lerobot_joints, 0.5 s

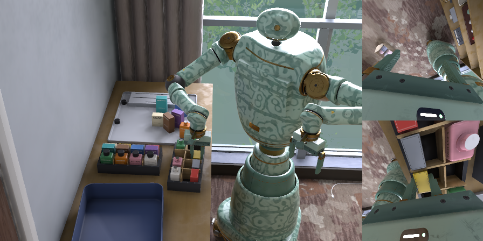R joints 66 24 -76 102 101 -118 71, 429 -71 62, 0 0 -100, 68 -73 0, 30. L joints 37 99 -28 143 128 -102 80, 284 358 217, 0 0 -100, 0 -100 0, 110. Torso joints 326. Base. Camera 1517 1092 1352, -53 -62 -57, -76 65 0
{"right_j1.pos": 65.6, "right_j2.pos": 23.6, "right_j3.pos": -76.1, "right_j4.pos": 102.4, "right_j5.pos": 101.2, "right_j6.pos": -117.9, "right_j7.pos": 70.5, "right_grip.pos": 27, "left_j1.pos": 36.5, "left_j2.pos": 99.3, "left_j3.pos": -28.0, "left_j4.pos": 142.9, "left_j5.pos": 127.7, "left_j6.pos": -101.7, "left_j7.pos": 79.8, "left_grip.pos": 100, "t1.pos": 326.2, "forward.pos": 0.0, "left.pos": 0.0, "turn_left.pos": 0.0}

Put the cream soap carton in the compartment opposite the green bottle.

{"right_j1.pos": 66.2, "right_j2.pos": 23.6, "right_j3.pos": -76.2, "right_j4.pos": 102.8, "right_j5.pos": 101.8, "right_j6.pos": -118.2, "right_j7.pos": 71.0, "right_grip.pos": 41, "left_j1.pos": 36.5, "left_j2.pos": 99.3, "left_j3.pos": -28.0, "left_j4.pos": 142.9, "left_j5.pos": 127.7, "left_j6.pos": -101.7, "left_j7.pos": 79.8, "left_grip.pos": 100, "t1.pos": 326.2, "forward.pos": -0.1, "left.pos": -0.1, "turn_left.pos": 0.0}
